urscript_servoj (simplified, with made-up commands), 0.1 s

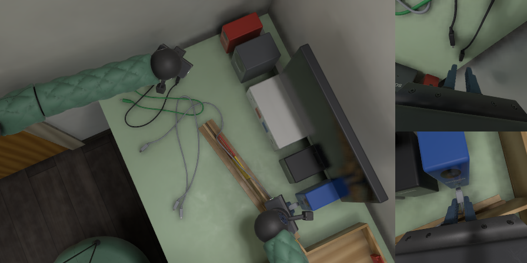R joints 51 63 -89 104 30 -65 -77, 693 -478 849, 37 -31 -87, -65 -76 0, 15. L joints 54 15 -71 63 -145 67 -141, 974 33 868, 41 4 -91, 17 98 12, 21. Torso joints 912. Base. Camera 597 -188 2133, 15 5 -99, 42 -91 2
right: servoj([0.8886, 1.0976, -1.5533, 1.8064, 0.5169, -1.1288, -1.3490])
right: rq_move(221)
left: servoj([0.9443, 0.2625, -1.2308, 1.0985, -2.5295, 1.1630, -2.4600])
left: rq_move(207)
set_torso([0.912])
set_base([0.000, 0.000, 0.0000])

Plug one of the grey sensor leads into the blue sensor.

right: servoj([0.8897, 1.0985, -1.5547, 1.8025, 0.5110, -1.1246, -1.3572])
right: rq_move(255)
